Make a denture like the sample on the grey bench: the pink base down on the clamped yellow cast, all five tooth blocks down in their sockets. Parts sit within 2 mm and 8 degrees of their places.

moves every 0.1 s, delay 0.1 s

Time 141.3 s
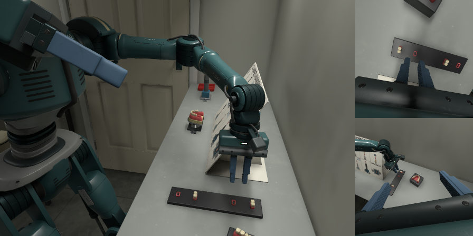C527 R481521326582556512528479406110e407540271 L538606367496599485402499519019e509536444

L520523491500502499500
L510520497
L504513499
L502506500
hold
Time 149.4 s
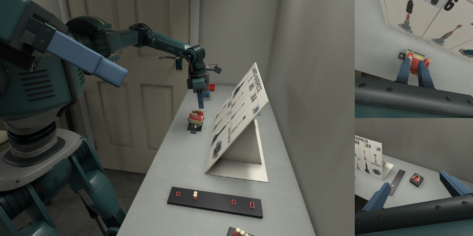C527 R481521326582556512528479406110e407540271 L523602478514599497492498400019e457535525

L496501462500519501500
L495503460499519501500
L495503459499520501500
L496503459499520501500
L496503460498519500500
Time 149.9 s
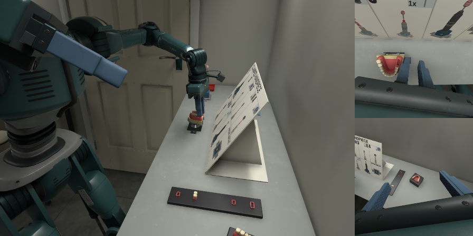C527 R481521326582556512528479406110e407540271 L520602457509599492455497411019e468533520

L496503460498519500500e525495484
L495503460498520500500e526493480
L496502459498520500500
L496503459498519500500
L496503459498519499500
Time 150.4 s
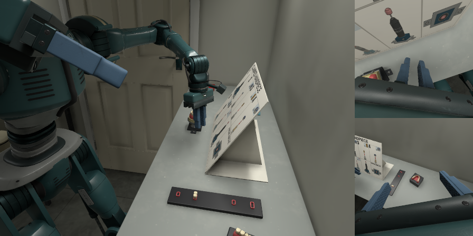C527 R481521326582556512528479406110e407540271 L518603436505599486427494432019e482531511

L495503460497519499500
L495502460497519499500e523497473
L495503460497519499500
L496502459497520498500
L496502459497520498500
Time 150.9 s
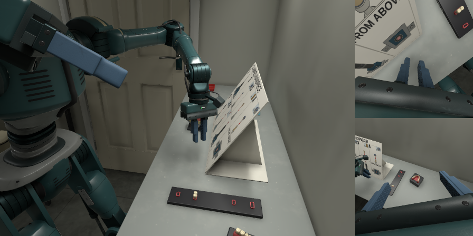C527 R481521326582556512528479406110e407540271 L515605415501598480408493462019e495530497

L495503460497519498500
L495503460496519498500
L495503460496519498500e515502468
L495502460496519497500e513501468
L495502459496519497500e512503466
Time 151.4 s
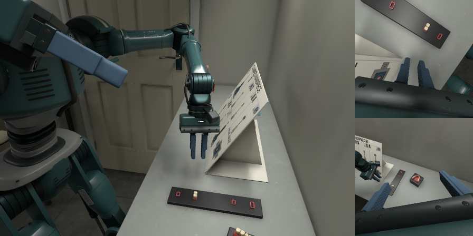C527 R481521326582556512528479406110e407540271 L512606394496597474400495497019e504531481

L495503458496518497500e511506466
L496504457496516497500e509505464
L496514465497509498500e506509470
L498521476499503499500
L499520489
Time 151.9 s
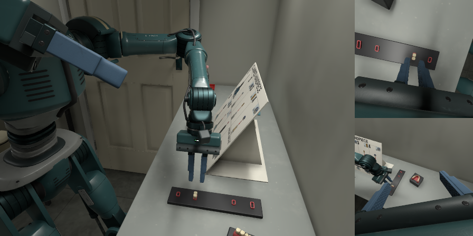C527 R481521326582556512528479406110e407540271 L509611373493595470402500522019e509534463

L500513496
L500506500
hold
hold
L499505501
L498509501
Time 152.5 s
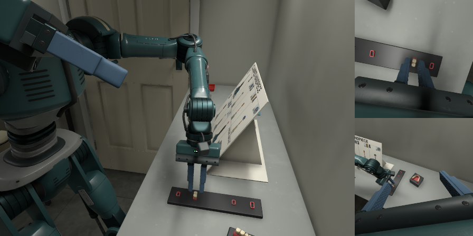C527 R481521326582556512528479406110e407540271 L509616372493595470402500522019e509537459

L498512500
L499510499
L500506500
hold
hold
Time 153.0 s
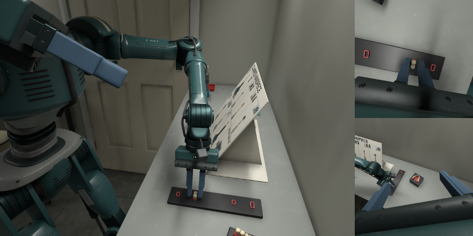C527 R481521326582556512528479406110e407540271 L508620372493595470402500522019e509540458

hold
L500500500500500500481
hold
hold
hold
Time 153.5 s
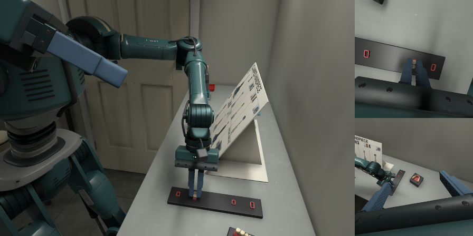C527 R481521326582556512528479406110e407540271 L508620372493595470402500522009e509540458

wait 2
L500495500
L500488500
L500477502501494500500
L501470506501488501500
L503470515502484501500
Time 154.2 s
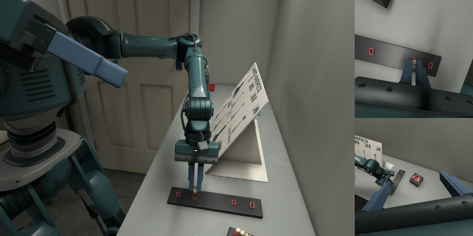C527 R481521326582556512528479406110e407540271 L508614372495595470401500516009e509537459

L503475525502482501500
L504482535502481500500
L505490543502481500500
L506495549502481500500e486491542
L506497551502482501500
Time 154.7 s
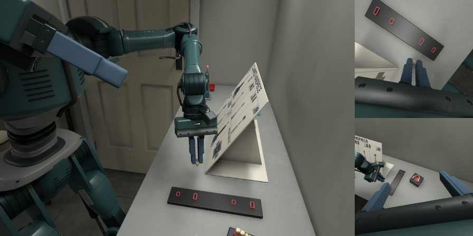C527 R481521326582556512528479406110e407540271 L511604389504596473401499483009e506530474

L506497551501482500500
L506498551501481500500
L505497551500481500500
L505497551500481500500
L506498551500481499500
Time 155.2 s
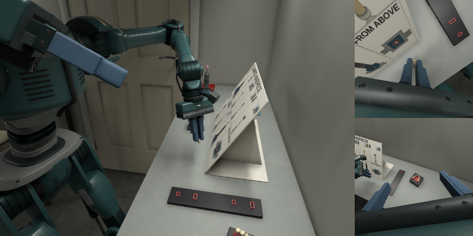C527 R481521326582556512528479406110e407540271 L514602416512597477413499451009e494529498

L506498551500482499500
L505497552499482499500
L505497552499481499500
L505497551499481499500
L505497551499482499500
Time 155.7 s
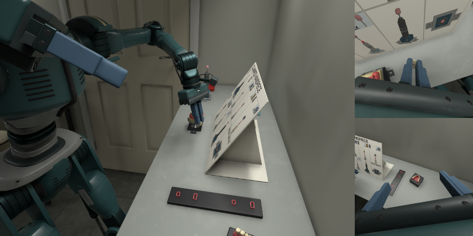C527 R481521326582556512528479406110e407540271 L517600440520596481432500427009e474532517

L505497551498483499500e457508518
L505499550498485499500e458510515
L504507540499491499500
L503515527
L501516514
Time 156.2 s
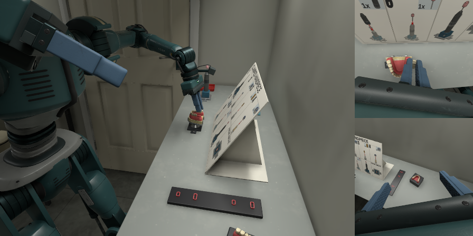C527 R481521326582556512528479406110e407540271 L521601466527595484454498411009e453536526

L501511505500500500500
L500506500
hold
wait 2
L500500500
L500502501500499500500
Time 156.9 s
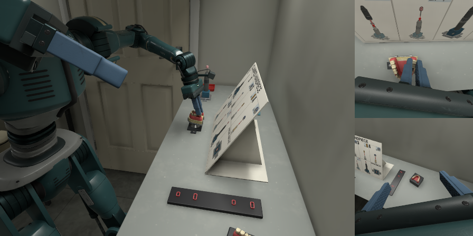C527 R481521326582556512528479406110e407540271 L521605469527595484454498411009e452536526

L500504501
L500505500
L500504500
L500504500
L500503500
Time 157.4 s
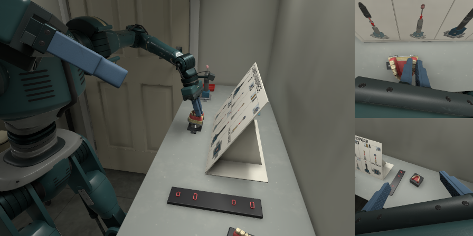C527 R481521326582556512528479406110e407540271 L521607469527595485455498411009e452536526

hold
hold
L500500500500500500510
hold
hold
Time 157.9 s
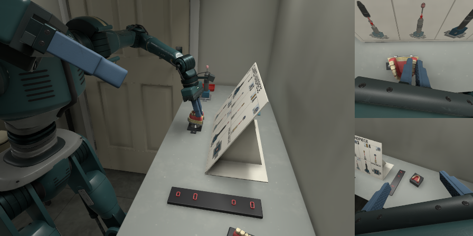C527 R481521326582556512528479406110e407540271 L521608469527595485455498411013e452536526

hold
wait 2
L500494500500500500515
L499486501
L495475503
L490467506
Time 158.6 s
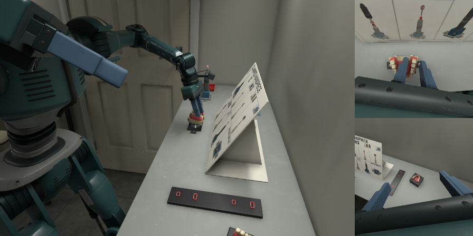C527 R481521326582556512528479406110e407540271 L521605469527595485455498411030e451536527

L480464512e470511504
L472468517
L474476516
L481484512500500501500
L491492506
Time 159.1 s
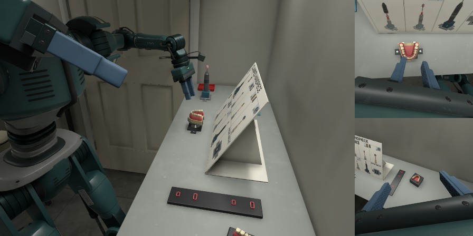C527 R481521326582556512528479406110e407540271 L512590475528595485455499411034e436541529

L497498502
hold
hold
L500500500
hold
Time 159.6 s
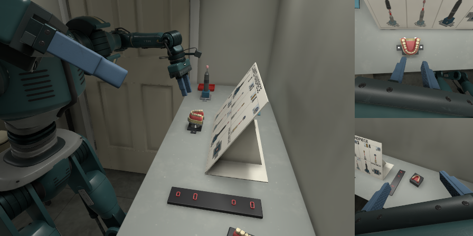C527 R481521326582556512528479406110e407540271 L509587477527595485455499411034e433541529

hold
hold
hold
hold
hold
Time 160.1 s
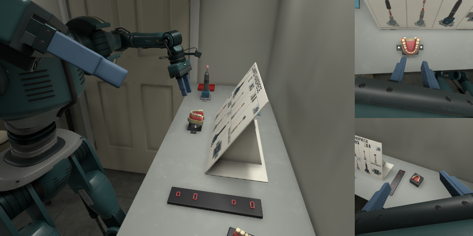C527 R481521326582556512528479406110e407540271 L509586477527595485455499411034e433541529

done
